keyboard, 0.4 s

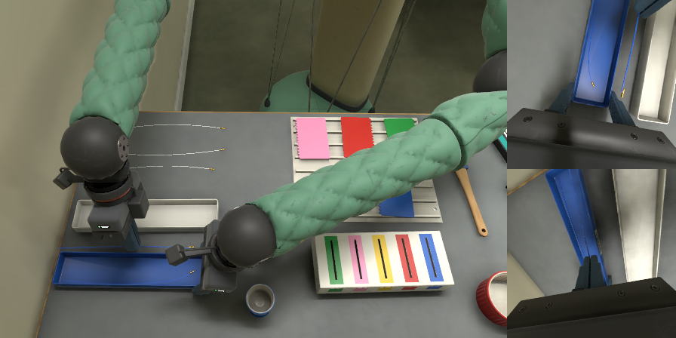R -207 662 231, 5 94 -33, 5 33 94, 1. L -92 722 197, -42 91 1, 1 0 100, 60. Camera 1590, 1 87 50, 100 -1 0

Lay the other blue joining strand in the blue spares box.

R> a1 f3 s19 q1 z3 L> x3
